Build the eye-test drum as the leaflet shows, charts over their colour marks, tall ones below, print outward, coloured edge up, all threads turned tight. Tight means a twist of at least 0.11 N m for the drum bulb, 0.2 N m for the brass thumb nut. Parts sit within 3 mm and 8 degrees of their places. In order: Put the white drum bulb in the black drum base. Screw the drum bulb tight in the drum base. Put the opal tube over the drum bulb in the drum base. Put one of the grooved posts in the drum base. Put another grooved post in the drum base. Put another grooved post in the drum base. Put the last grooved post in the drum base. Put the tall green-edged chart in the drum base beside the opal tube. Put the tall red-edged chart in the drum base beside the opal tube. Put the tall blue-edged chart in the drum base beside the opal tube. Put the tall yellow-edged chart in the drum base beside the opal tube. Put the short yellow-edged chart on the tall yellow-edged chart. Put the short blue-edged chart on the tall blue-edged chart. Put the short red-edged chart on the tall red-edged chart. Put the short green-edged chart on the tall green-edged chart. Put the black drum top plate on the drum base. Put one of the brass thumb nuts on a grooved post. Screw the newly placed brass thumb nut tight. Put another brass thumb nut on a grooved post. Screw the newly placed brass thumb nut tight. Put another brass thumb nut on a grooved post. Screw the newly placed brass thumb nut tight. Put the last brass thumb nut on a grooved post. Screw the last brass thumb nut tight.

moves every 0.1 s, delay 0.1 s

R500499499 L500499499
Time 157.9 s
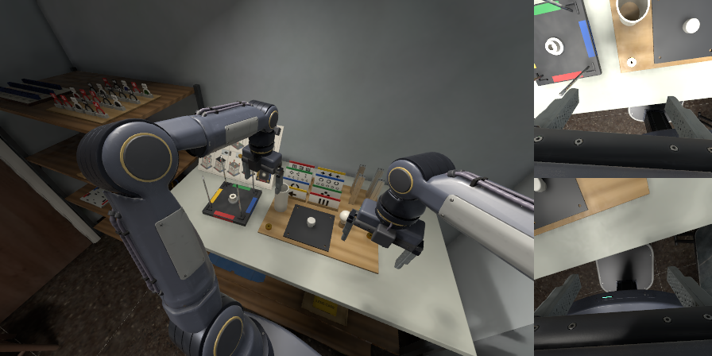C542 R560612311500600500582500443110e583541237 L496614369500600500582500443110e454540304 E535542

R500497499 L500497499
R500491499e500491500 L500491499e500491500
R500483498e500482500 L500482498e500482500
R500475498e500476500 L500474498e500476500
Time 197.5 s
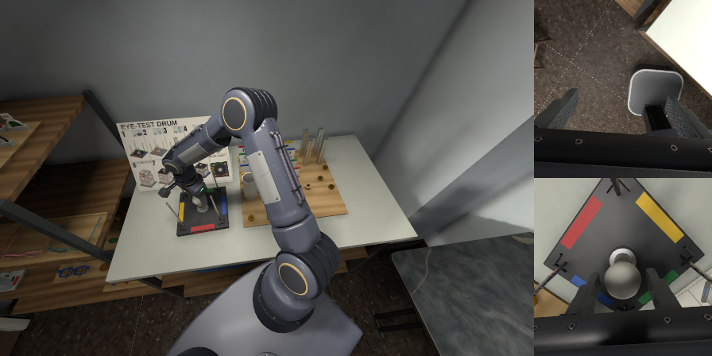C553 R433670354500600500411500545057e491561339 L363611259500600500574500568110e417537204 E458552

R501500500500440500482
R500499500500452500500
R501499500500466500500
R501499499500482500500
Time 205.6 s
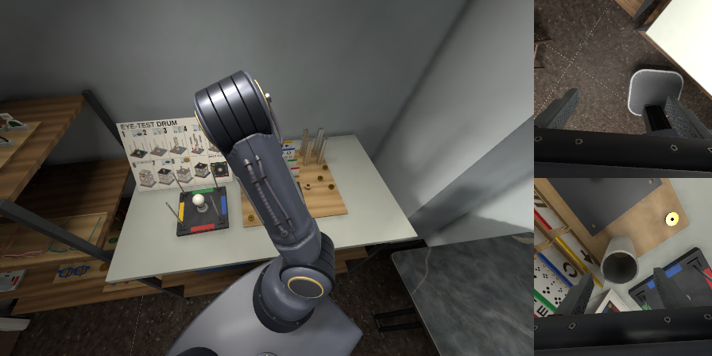C553 R481653373500600500463500407076e488544313 L363611259500600500574500568110e417537204 E458552

R503516502
R502520502
R502521501
R501518500
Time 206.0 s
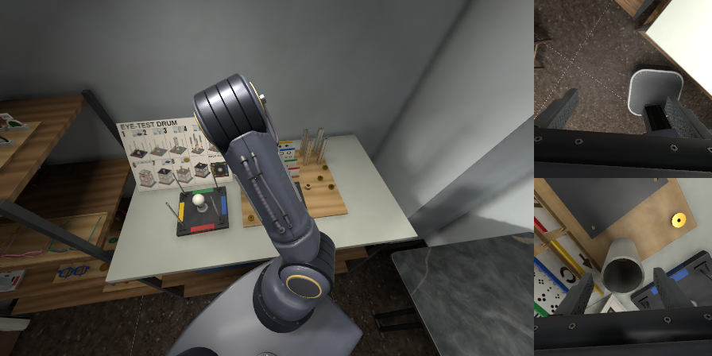C553 R482660374500600500463500407076e487547316 L363611259500600500574500568110e417537204 E458552

R501513499500500500470
R501507499
R501503499
hold
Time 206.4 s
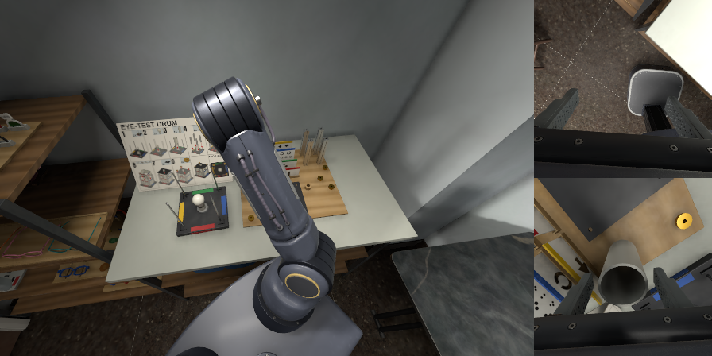C553 R482665374500600500462500407075e485549320 L363611259500600500574500568110e417537204 E458552

hold
hold
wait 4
R500499499
hold
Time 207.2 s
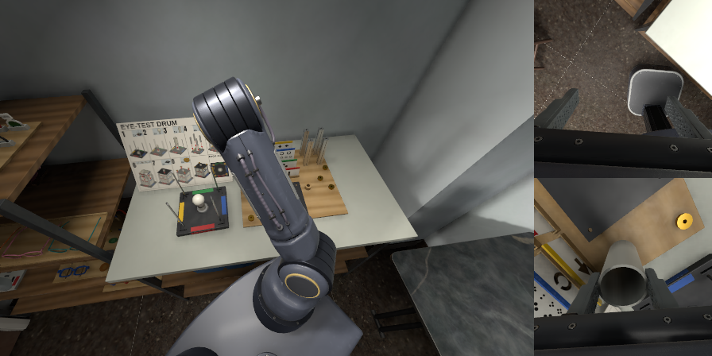C553 R482665374500600500462500407055e485549320 L363611259500600500574500568110e417537204 E458552

hold
hold
R498486499
R494472497
R483462493
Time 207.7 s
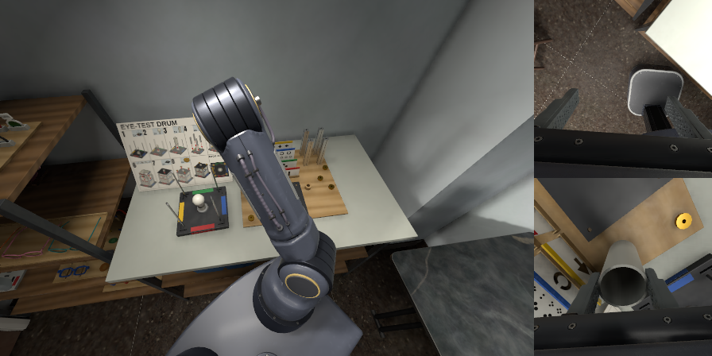C553 R482663373500600500462500407055e485549319 L363611259500600500574500568110e417537204 E458552

R472461488500499500500
R461464484
R456469482500498500500
R453474480
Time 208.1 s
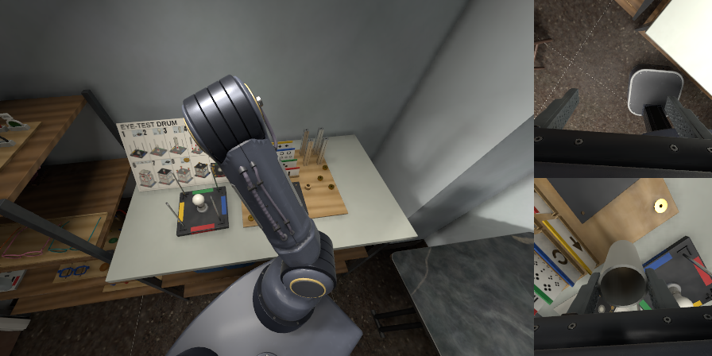C553 R471648369500600500463500407055e485543308 L363611259500600500574500568110e417537204 E458552

R452476480499498500500
R452478480499498500500
R451479480
R454484481500499500500
